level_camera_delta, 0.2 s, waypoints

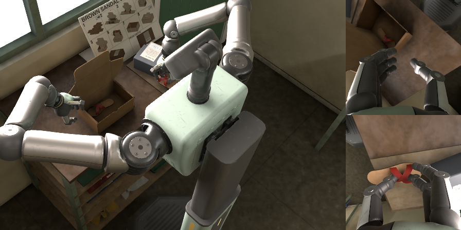R 83 1442 1239, -4 100 4, -70 -6 71, 11, tips 0 -20 144, 23 27 146, 0 9 146, -23 30 146. L -285 1334 936, 30 90 31, -10 35 -93, 30, tips 0 25 145, 23 -23 146, 0 -23 146, -23 -23 147. Base. Camera 2348, 7 81 58, 100 -8 0

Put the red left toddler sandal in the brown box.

R494464490500500500489t500507498i500495499m500495498r500497500 L500500500500500500499t500500500i500500500m500500500r500499500 B500500500
